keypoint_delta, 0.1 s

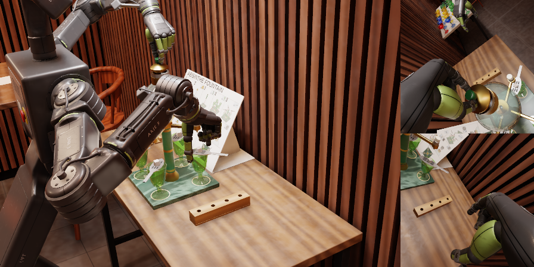R -38 530 1024, 0 100 2, 52 -2 86, 50, tips 15 3 124, 15 91 125, 6 43 74, -10 40 66, -21 39 59. L -158 404 1413, 0 100 0, -49 0 87, 6, tips 16 -32 124, 16 -62 125, 7 -45 63, -10 -43 56, -22 -42 51. Base. Camera 858, -3 43 90, 100 7 0

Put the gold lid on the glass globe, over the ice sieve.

R500500501502500503497500495t500500500i500500500m500500500r500500500l500500500 L500509500502500495496500506t501488497i502512496m500500500r500500500l501501500 B500500500
